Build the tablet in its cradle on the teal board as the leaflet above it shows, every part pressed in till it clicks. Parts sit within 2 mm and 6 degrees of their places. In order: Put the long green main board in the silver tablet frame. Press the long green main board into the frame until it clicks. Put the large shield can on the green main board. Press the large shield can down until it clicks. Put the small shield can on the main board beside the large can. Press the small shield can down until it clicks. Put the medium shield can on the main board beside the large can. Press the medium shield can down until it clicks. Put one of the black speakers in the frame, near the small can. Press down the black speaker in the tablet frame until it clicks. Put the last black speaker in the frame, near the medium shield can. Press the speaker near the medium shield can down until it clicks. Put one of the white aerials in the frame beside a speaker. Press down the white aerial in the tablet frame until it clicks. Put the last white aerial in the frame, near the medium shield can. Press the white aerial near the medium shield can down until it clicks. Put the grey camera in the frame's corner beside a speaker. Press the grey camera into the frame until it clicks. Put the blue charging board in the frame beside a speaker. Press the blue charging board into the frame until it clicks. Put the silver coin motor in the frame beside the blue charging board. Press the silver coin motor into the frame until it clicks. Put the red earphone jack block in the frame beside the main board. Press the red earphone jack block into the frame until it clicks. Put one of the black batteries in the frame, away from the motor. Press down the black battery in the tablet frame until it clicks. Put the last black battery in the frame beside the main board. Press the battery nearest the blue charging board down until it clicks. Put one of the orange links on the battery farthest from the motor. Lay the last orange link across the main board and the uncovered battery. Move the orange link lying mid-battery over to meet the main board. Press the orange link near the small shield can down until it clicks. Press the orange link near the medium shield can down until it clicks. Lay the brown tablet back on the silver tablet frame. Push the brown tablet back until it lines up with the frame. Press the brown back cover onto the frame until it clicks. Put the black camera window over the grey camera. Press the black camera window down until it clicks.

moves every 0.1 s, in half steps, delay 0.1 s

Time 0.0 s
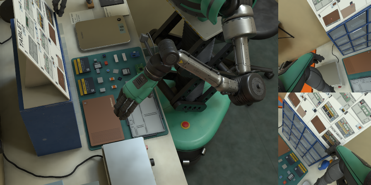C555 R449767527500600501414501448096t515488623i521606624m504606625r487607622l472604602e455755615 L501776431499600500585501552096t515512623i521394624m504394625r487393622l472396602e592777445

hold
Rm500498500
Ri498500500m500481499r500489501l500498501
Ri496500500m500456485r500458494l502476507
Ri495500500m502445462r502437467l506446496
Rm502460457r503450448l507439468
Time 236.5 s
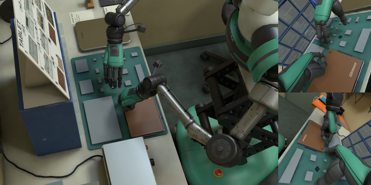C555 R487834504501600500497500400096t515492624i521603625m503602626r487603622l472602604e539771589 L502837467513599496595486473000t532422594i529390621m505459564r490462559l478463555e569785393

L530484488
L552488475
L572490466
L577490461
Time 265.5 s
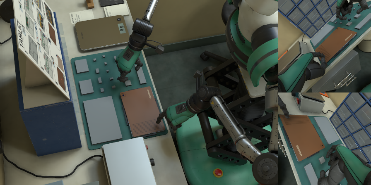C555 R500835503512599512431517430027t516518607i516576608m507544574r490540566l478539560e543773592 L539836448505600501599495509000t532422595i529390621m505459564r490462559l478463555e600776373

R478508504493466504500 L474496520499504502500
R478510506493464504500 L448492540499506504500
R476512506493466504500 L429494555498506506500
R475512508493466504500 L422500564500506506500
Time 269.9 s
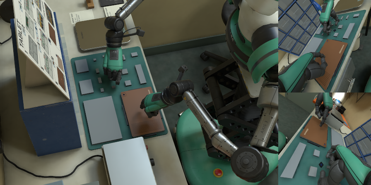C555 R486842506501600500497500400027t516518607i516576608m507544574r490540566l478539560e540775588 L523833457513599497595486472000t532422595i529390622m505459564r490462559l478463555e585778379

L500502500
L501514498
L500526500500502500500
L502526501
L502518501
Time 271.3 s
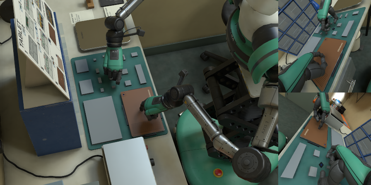C555 R487841506501600500497500400027t516518607i516576608m507544574r490540566l478539560e540775588 L522838458509600498595491471000t532422595i528390621m505459564r490462559l478463555e587780379

L503536497i501501501
R496502501500500500500 L503530497i501502501
L501514496i502501501
L499498498
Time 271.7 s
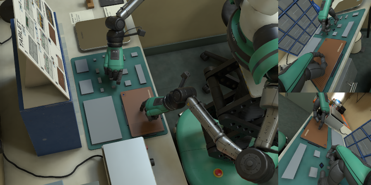C555 R487841506500600500497500400027t516518607i516576608m507544574r490540566l478539560e540775588 L523839458507600499595493471000t532422595i528390621m505459564r490462559l478463555e588780379

L498496499i502502501
hold
hold
hold
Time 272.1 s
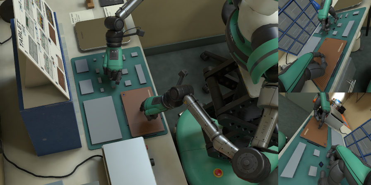C555 R486842506501600500497500400027t516518607i516576608m507544574r490540566l478539560e540775588 L522838457511599497595488472000t532422595i529390622m505459564r490462559l478463555e586780380

L502512501
L502522499
L504532499
L505540497i501501500
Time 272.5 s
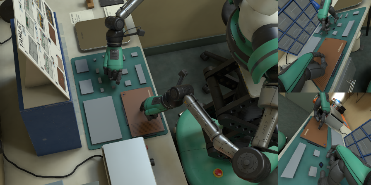C555 R487841506500600500497500400027t516518607i516576608m507544574r490540566l478539560e540775588 L522838458509600498595491472000t532422595i529390622m505459564r490462559l478463555e587780380

L503540497i501501500
L499538496
L501536498
L504534501i501502501
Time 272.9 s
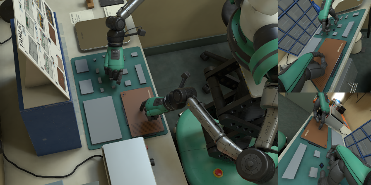C555 R487841506500600500497500400027t516518607i516576608m507544574r490540566l478539560e540775588 L522839458506600500596494471000t532422595i528391621m505459564r490462559l478463555e588781379

L506534500i502502502
L507534496
L506534493i503502501
L502534492i503502501
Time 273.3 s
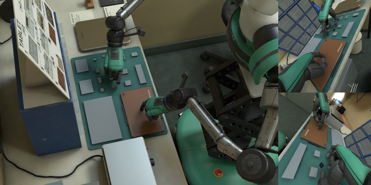C555 R487841506500600500497500400027t516518607i516576608m507544574r490540566l478539560e540775588 L523839458506600500596495471000t532422595i528389621m505459564r490462559l478463555e589781379

L499534496i503502501
L500534500i503503501
L500534500
L501530498
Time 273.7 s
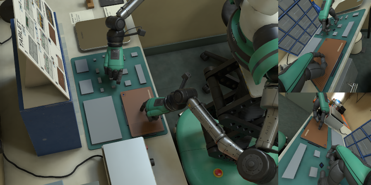C555 R487841506500600500497500400027t516518607i516576608m507544574r490540566l478539560e540775588 L523839457505600500596495471000t532422595i529390621m505459564r490462559l478463555e589781379

L501514498
L500496500i502503501
L498494501
L499498502
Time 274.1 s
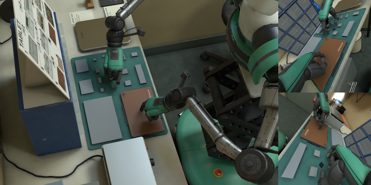C555 R486842506501600500497500400027t516518607i516576608m507544574r490540566l478539560e540775588 L522838457510599498595490472000t532422595i530390621m505459564r490462559l478463555e587781379

Le487496503
Li500501501
hold
L502502501i499503501
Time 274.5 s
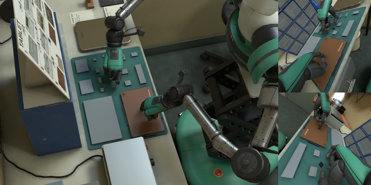C555 R487841506500600500497500400027t516518607i516576608m507544574r490540566l478539560e540775588 L523837457512599497595488472000t532422595i530390621m505459564r490462559l478463555e586780380

R500502500 L502494501i499501500
L501488504
L493488527i499501500
L487494555i499500500
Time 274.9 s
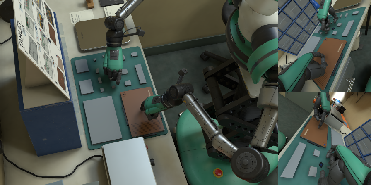C555 R486841506501600500497500400027t516518607i516576608m507544574r490540566l478539560e540775588 L522836460513599497595487472000t532422595i529391622m505459564r490462559l478463555e583781381

L482498572i500499500
L481500578
L486504567
L491506549e469514539
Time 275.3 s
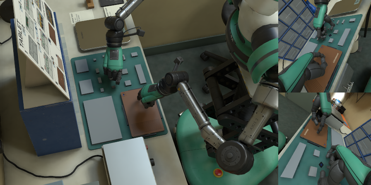C555 R486842506501600500497500400027t516518607i516576608m507544574r490540566l478539560e540775588 L519836475514599496595486472000t532422595i529390622m505459564r490462559l478463555e573787392

L495510526e482506520
L498510508e496502507
hold
L499504498i500499499
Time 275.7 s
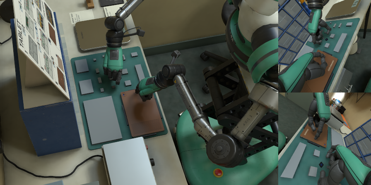C555 R486841506500600500497500400027t516518607i516576608m507544574r490540566l478539560e540775588 L518837478513599497595486472000t532422595i529390622m505459564r490462559l478463555e571788395

hold
hold
Li499499500
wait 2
L498494499
